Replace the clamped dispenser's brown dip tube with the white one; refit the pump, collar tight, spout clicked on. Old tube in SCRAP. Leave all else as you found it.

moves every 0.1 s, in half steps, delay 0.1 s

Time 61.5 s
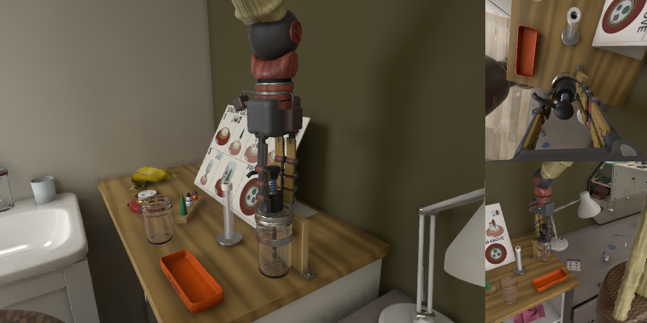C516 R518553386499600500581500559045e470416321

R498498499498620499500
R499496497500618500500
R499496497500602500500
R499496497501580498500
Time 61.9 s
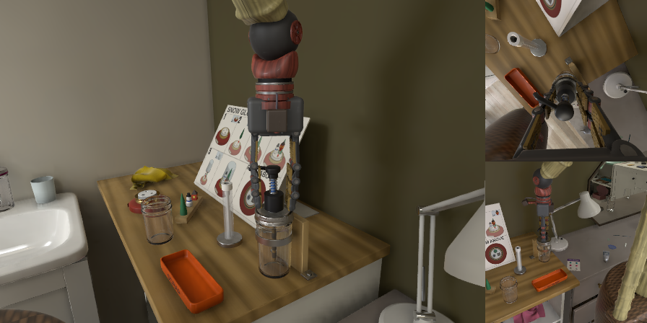C516 R518553386499600500598501481045e470416321

R499496497498546499500
hold
R499496497500502500500
R498498496500500500460
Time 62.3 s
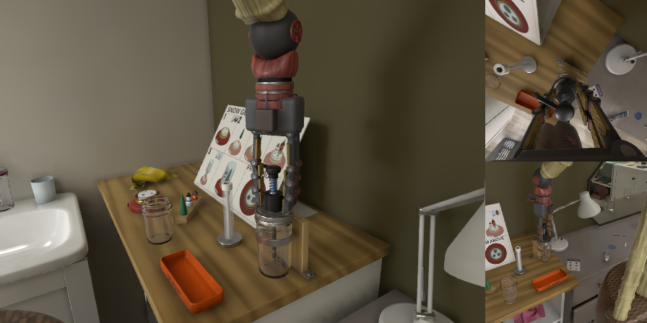C516 R518553386500600500589500454045e470417322

R498498496500500500460
R499496497500500500460
R499496497
R499496497501500498460
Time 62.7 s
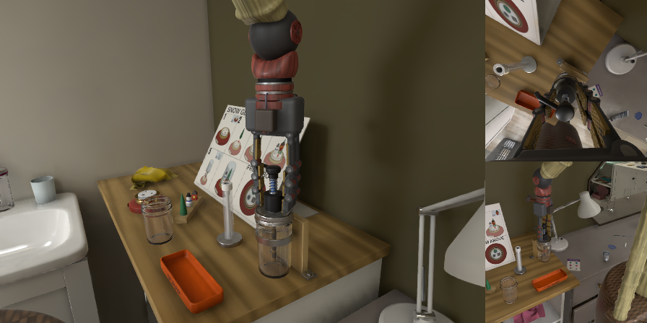C516 R518553386500600500589500454038e470417322

R499498497501500498465
hold
hold
hold
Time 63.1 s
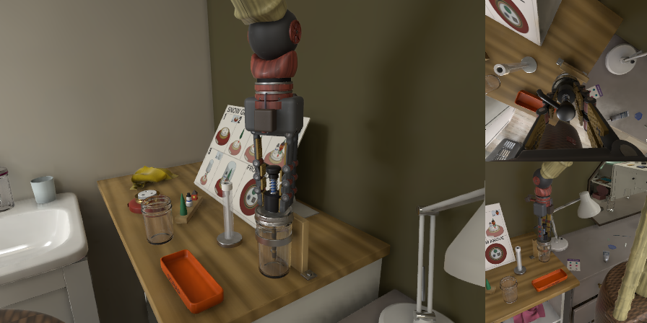C516 R518553386500600500589500454034e470416322

hold
hold
hold
R500498496500472500500
